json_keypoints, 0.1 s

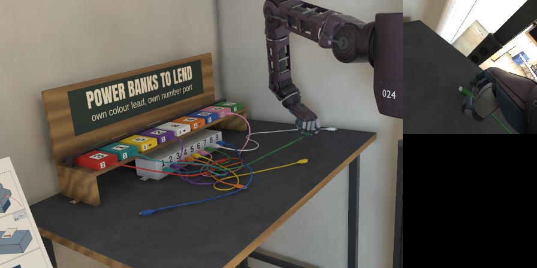R -49 -461 872, 0 0 -100, -20 98 0, 2, tips 15 28 90, 17 48 91, 5 38 53, -8 34 48, -18 35 43. Base. Camera 936 563 1322, -47 -83 -29, -85 51 -9
{"arm": {"points": [-49.6, -461.0, 991.6, -46.9, -471.9, 871.6, -51.4, -450.0, 871.6], "thumb": [14.6, 28.4, 90.0], "index": [17.3, 48.5, 91.2], "middle": [5.4, 38.1, 52.6], "ring": [-8.0, 34.2, 48.4], "little": [-18.0, 34.6, 43.5]}, "base": [0.0, 0.0, 0.000]}

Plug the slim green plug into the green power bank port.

{"arm": {"points": [-76.6, -479.4, 995.0, -73.6, -489.0, 875.0, -78.6, -469.6, 875.0], "thumb": [16.6, 37.4, 86.0], "index": [17.4, 40.2, 86.2], "middle": [5.4, 38.1, 52.5], "ring": [-8.1, 34.3, 48.3], "little": [-18.0, 35.5, 42.5]}}
